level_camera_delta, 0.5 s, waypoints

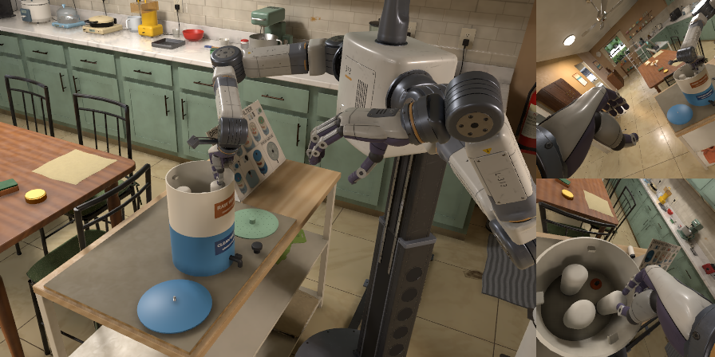R -130 681 1210, 0 100 0, -35 0 94, 8, tips 15 31 123, 15 64 125, 6 43 69, -9 40 62, -21 40 56. L 121 343 664, -37 91 17, 82 41 -39, 50, tips 15 -14 125, 21 -79 125, 4 -79 125, -13 -80 121, -27 -82 110. Base. Camera 1776, 1 49 87, 100 -3 0

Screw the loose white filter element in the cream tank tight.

R499497501500384500497t501505500i501496499m500501503r499500503l500499503 L500500500500500500499t500500500i500500500m500500500r500500500l500500500 B500500500
